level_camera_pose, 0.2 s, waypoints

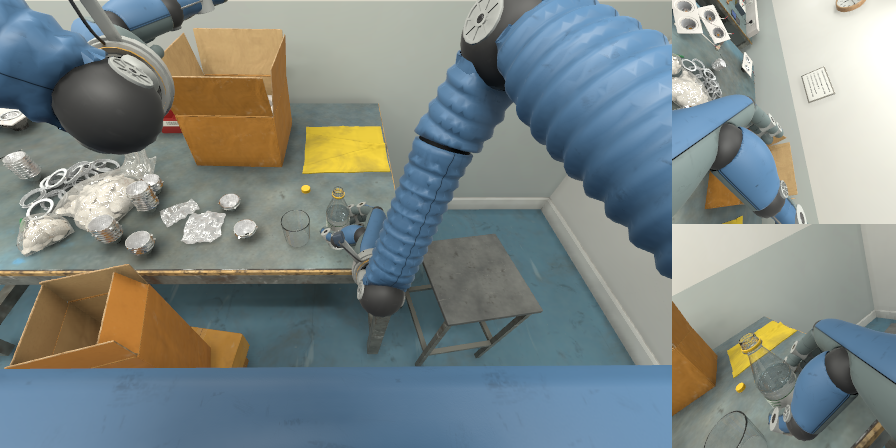R 7 625 529, -60 54 59, 70 0 71, 54, tips 27 35 198, 37 114 200, 7 117 199, -22 110 194. L -259 143 565, 30 -5 95, 91 -29 -30, 154, tips 26 17 196, 37 -167 199, 7 -168 200, -22 -169 194. Camera 712, 0 76 65, 100 0 0
R502656382440554559570500571054t500500500i500500500m500500500r500500500 L435536391530495595591471470154t500500500i500500500m500500500r500500500

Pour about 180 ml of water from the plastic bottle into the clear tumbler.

R501651382440554559570500571039t502521495i500486497m500492498r500497499
